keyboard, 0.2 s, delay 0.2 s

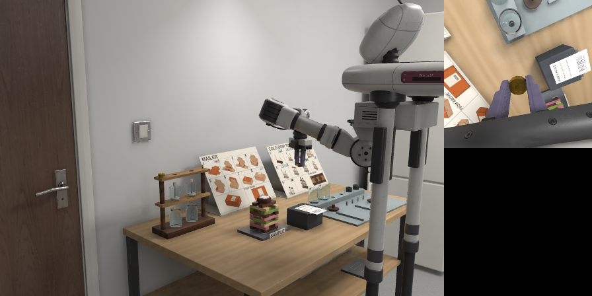R 361 396 1869, 0 100 0, 51 0 -86, 25. Base. Camera 1419, 0 17 99, 100 1 0

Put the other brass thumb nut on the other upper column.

> a45 r14 s11 q8 x24
